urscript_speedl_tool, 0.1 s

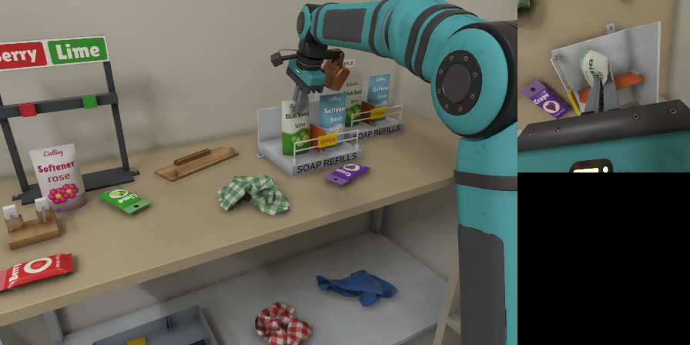R 95 298 1019, -18 95 24, -41 -30 86, 4. Base. Camera 457, -1 43 90, 100 2 0

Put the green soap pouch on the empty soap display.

speedl(in_tool([0.004, 0.002, -0.005, 0.00, 0.00, 0.00]), a=5)
rq_move(165)
set_base([0.000, 0.000, 0.00])
